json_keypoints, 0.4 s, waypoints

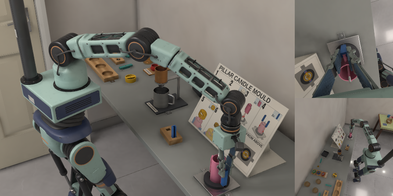R 251 -631 93, -1 0 -100, -98 22 1, 16. Base. Camera -647 -1303 1078, 54 66 -53, 77 -64 -2
{"arm": {"points": [253.0, -630.2, 212.7, 269.1, -634.5, 92.5, 233.5, -626.6, 93.0]}, "base": [0.0, 0.0, 0.000]}

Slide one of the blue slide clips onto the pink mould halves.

{"arm": {"points": [253.0, -630.3, 207.7, 276.8, -634.8, 87.3, 225.5, -623.4, 88.2]}, "base": [-0.1, 0.0, 0.000]}
